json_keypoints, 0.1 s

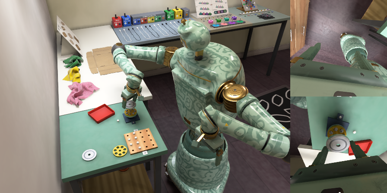R 422 -202 107, 9 -30 -95, 96 29 0, 71. L 313 319 136, -9 0 -100, 0 -100 0, 110. Base. Camera 843 780 924, -38 -71 -59, -87 50 -4
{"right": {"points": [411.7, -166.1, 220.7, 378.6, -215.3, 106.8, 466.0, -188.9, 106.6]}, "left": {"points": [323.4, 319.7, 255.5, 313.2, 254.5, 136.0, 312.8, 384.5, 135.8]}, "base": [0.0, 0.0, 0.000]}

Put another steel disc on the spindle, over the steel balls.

{"right": {"points": [410.3, -166.0, 208.3, 381.7, -213.9, 94.5, 459.7, -190.3, 94.2]}, "left": {"points": [323.4, 319.8, 255.4, 313.3, 254.6, 135.9, 312.8, 384.6, 135.8]}}
